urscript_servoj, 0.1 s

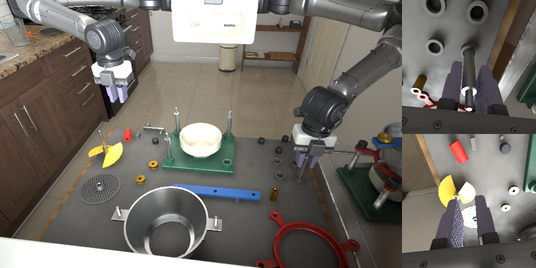R joints 96 60 -108 130 -96 79 -110, 390 -258 198, 0 0 -100, 0 100 0, 19. L joints 87 52 -113 105 81 -66 54, 486 292 87, 0 0 -100, 0 100 0, 20. Torso joints 419. Base. Camera 1001 64 549, -79 -9 -61, -12 99 0
servoj([1.6731, 1.0554, -1.8767, 2.2707, -1.6733, 1.3739, -1.9229]) # right
rq_move(204) # right
servoj([1.5118, 0.9152, -1.9757, 1.8253, 1.4094, -1.1447, 0.9509]) # left
rq_move(200) # left
set_torso([0.419])
set_base([0.000, 0.000, 0.0000])

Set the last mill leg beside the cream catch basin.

rq_move(255) # left
